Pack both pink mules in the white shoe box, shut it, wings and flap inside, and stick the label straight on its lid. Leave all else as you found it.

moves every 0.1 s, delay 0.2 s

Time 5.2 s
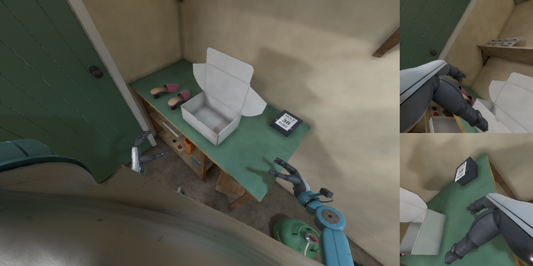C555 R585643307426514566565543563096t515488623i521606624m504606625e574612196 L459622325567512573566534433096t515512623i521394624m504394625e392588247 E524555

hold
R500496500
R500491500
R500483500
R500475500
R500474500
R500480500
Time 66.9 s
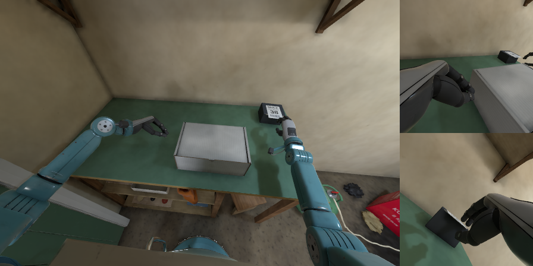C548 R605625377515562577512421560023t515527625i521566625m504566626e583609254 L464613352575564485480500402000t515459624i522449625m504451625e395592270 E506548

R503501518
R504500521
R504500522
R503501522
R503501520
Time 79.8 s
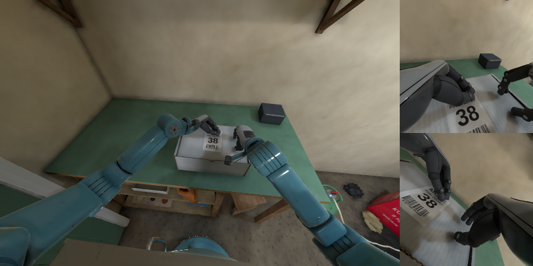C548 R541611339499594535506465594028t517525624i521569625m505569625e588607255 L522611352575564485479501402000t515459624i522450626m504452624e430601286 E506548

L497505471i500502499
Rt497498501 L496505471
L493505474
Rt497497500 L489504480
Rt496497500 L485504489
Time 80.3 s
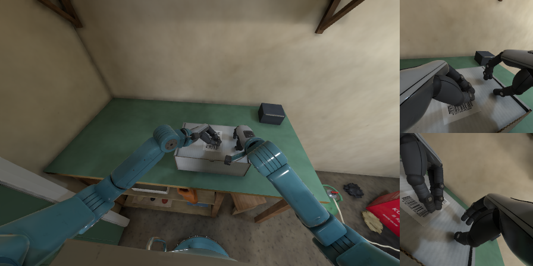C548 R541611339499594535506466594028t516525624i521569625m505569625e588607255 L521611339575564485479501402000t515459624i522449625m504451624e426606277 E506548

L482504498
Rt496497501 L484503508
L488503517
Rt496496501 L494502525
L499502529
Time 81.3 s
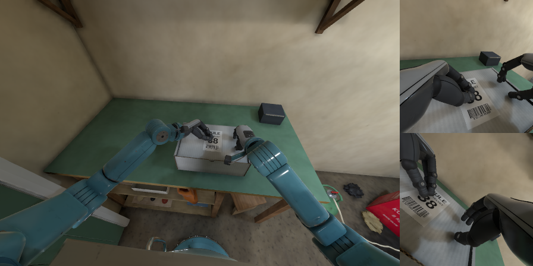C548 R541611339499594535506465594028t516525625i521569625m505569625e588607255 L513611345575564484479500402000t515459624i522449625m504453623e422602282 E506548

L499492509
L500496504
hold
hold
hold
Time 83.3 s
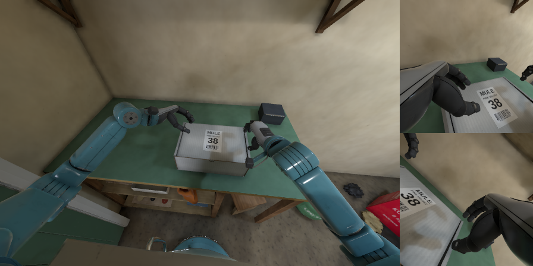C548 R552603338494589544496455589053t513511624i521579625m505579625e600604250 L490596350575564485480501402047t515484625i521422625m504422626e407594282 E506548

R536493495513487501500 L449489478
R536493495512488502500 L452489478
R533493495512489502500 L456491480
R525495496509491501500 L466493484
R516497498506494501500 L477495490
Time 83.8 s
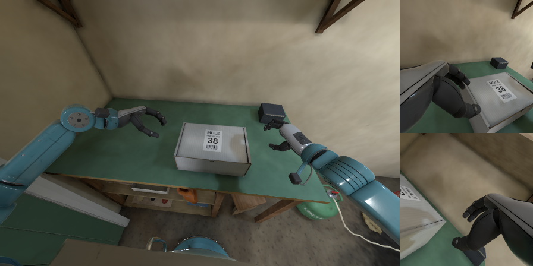C548 R571598335481577561479436574050t515514624i521579625m505579625e623587229 L464590339575564485480501402050t515486624i521420625m504421625e385583266 E506548

R508498500503497500500 L489498495
R502500500501499500500 L496500499
L499500500
hold
hold
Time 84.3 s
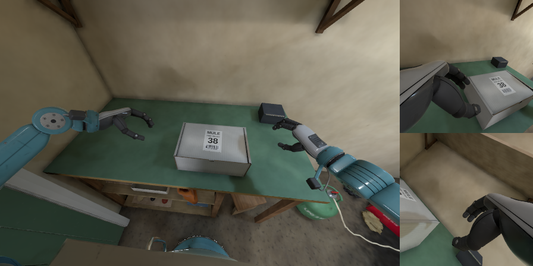C548 R577596334475572565474431567050t515514624i521579625m505579625e629578224 L455588335575564484479501402050t515486624i521420625m504421625e378577258 E506548

hold
hold
hold
L499500500
hold
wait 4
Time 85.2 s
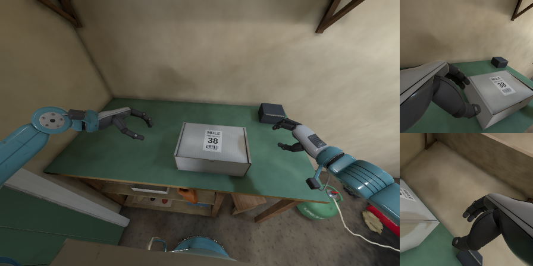C548 R576597334475572565474431567050t515514624i521579625m505579625e629578224 L455588335575564484479500402050t515486624i521420625m504421625e378577258 E506548

hold
hold
hold
hold
hold
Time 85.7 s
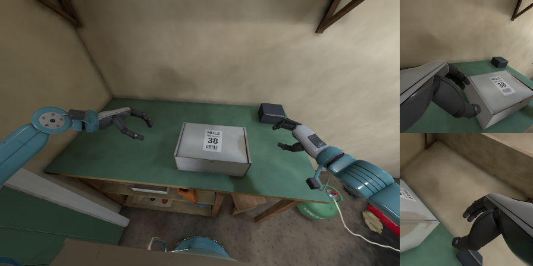C548 R576597334475572565474431567050t515514624i521579625m505579625e629579224 L455588335575564484479500402050t515486624i521420625m504421625e378577258 E506548

done
